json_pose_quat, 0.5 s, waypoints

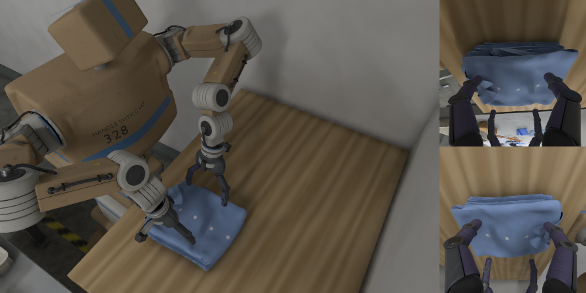R 377 -144 906, 0 20 -98, -100 -3 -1, 112, tips 0 -64 146, 0 65 146. L 374 2 906, 1 -25 -97, 100 3 0, 112, tips 0 65 146, 0 -63 147. Base. Camera 768 -428 1744, -42 53 -74, 80 60 -2
{"right": {"position": [0.377, -0.144, 0.906], "rotation": [0.073, -0.713, 0.694, 0.068], "gripper": 0.112, "thumb": [0.000, -0.064, 0.146], "index": [0.000, 0.065, 0.146]}, "left": {"position": [0.374, 0.002, 0.906], "rotation": [0.089, 0.692, 0.711, -0.086], "gripper": 0.112, "thumb": [0.000, 0.065, 0.146], "index": [0.000, -0.063, 0.147]}, "base": [0.000, 0.000, 0.000]}

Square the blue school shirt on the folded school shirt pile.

{"right": {"position": [0.377, -0.148, 0.911], "rotation": [0.072, -0.713, 0.694, 0.069], "gripper": 0.124, "thumb": [0.000, -0.071, 0.147], "index": [0.000, 0.074, 0.146]}, "left": {"position": [0.374, 0.006, 0.913], "rotation": [0.092, 0.692, 0.711, -0.087], "gripper": 0.126, "thumb": [0.000, 0.075, 0.146], "index": [0.000, -0.074, 0.147]}}
